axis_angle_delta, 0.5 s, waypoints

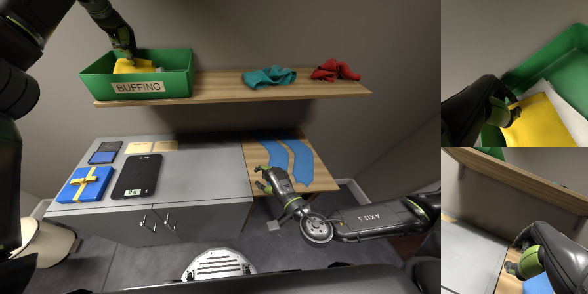R 365 -163 910, 60 33 -73, 77 0 64, 17, tips 15 24 124, 15 69 125, 6 43 74, -10 40 66, -22 39 59. L 665 240 1203, -12 1 -99, -99 -1 12, 0, tips 15 -40 123, 17 -55 123, 7 -45 62, -10 -43 56, -22 -42 51. Base. Camera 101 -7 1379, 66 -5 -75, -8 -100 0

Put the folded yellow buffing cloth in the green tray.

right position: 0.0 0.0 0.0; gripper: 1.7; thumb: 0.0 0.0 0.0; index: 0.0 0.0 0.0; middle: 0.0 0.0 0.0; ring: 0.0 0.0 0.0; little: 0.0 0.0 0.0
left position: 0.2 0.1 -0.3; rotation: -0.03 -1.00 -0.02 2.7; thumb: 0.0 -0.5 -0.2; index: 0.1 0.5 -0.2; middle: 0.0 0.0 0.1; ring: 0.0 0.0 0.0; little: 0.1 0.1 0.1
base: 0.0 0.0 0.0
